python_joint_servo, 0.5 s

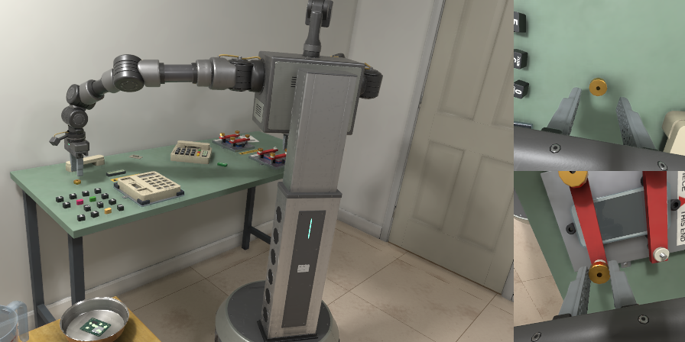R joints 95 10 -123 109 -58 -5 -115, 439 -103 73, 0 0 -100, 86 51 0, 25. L joints 88 94 -130 55 -54 22 -3, 175 830 54, 0 0 -100, 88 47 0, 46. Torso joints 783. Base. Camera -1465 615 692, 90 -27 -35, -25 -96 10
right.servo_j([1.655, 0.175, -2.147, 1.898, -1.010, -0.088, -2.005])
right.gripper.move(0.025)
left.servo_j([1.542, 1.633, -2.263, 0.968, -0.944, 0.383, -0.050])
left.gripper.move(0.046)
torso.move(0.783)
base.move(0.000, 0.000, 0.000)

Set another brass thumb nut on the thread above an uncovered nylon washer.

right.servo_j([1.602, 0.205, -2.060, 1.889, -1.098, -0.114, -1.159])
right.gripper.move(0.015)
left.servo_j([1.504, 1.634, -2.222, 0.969, -0.949, 0.383, -0.052])
torso.move(0.781)
